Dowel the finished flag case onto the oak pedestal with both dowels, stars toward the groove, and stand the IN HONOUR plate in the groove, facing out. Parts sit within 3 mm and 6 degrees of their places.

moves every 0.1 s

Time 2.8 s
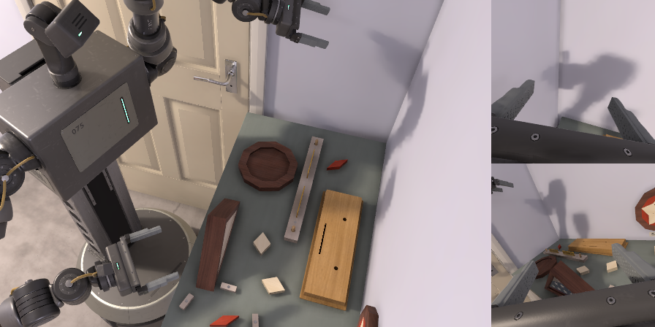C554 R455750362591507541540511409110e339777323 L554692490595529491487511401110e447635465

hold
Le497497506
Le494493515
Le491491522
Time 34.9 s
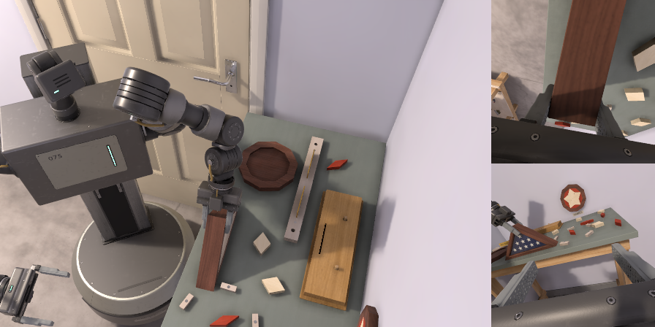C554 R384787348599507485485511402110e265814378 L480786395488589455597500475052e445681420

L500491500500500500490
L500481500
L499466501
L501456501
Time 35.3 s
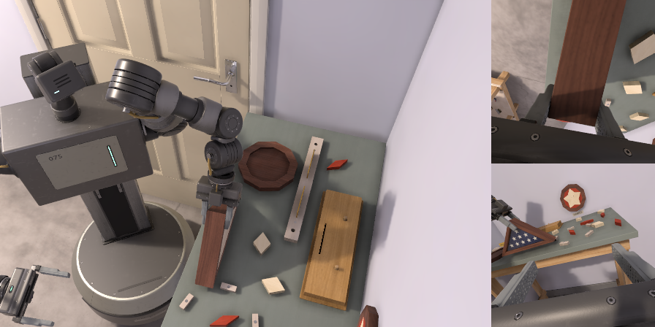C554 R384787347599507485485511402110e265814378 L480777395488589455597501475052e440679424

L515457500
L531466499499501500500e517489520
L547481497499501500500e538494512
L555493497
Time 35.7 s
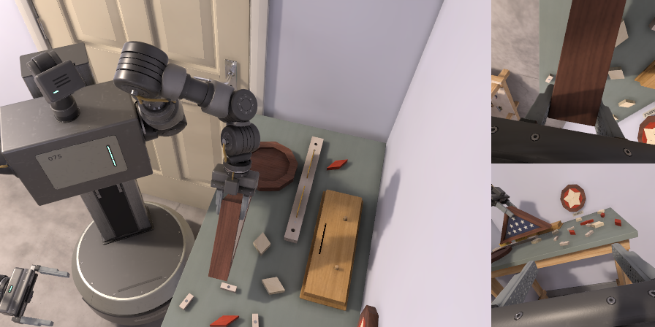C554 R384787348599507485485511402110e265814377 L493766394487589455597501474052e444674432

L558499496e551510491
L556499496e551514491
L556499496500501499500e552514498
L557499496e552512506
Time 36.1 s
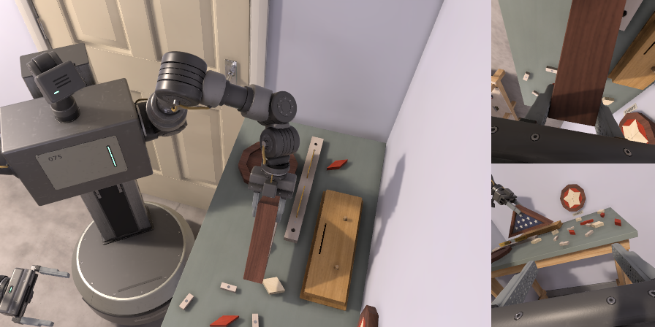C554 R384787347599507485485511402110e265814377 L516766392487589456596500473052e465679430

L558499497e552514510
L557498497499500500500e552516513
L556498497e552519518
L556498497e552520523
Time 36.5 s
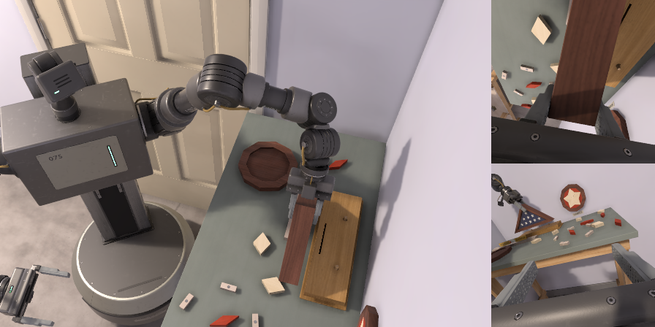C554 R384787348599507485485511402110e265814377 L540766391486589456596501472052e487686434

L556499497e553525525
L556500497499501499500e553531524
L553504497e551538523
L545507497
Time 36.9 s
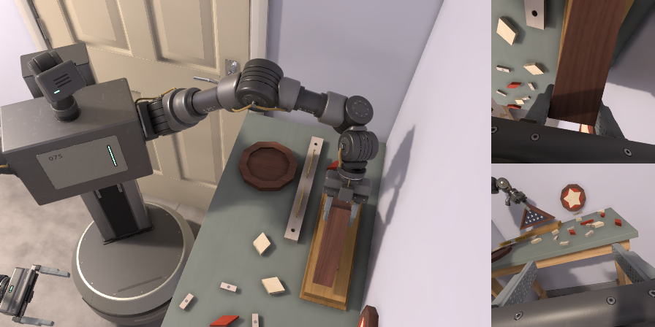C554 R384787348599507485485511402110e265814378 L562768389486589456596500471052e509698444

L528511498
L512512498
L501507499
hold
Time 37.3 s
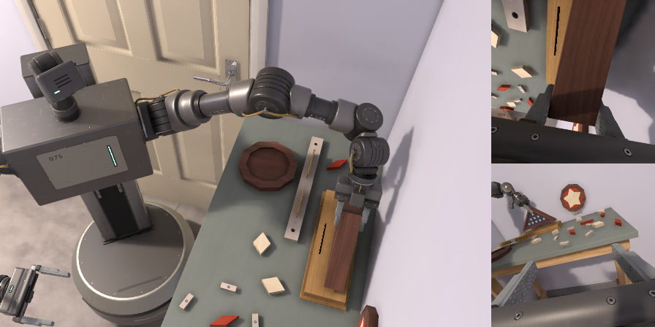C554 R384787348599507485485511402110e265814377 L567773389487588455596500472052e516707446

hold
hold
hold
hold
hold
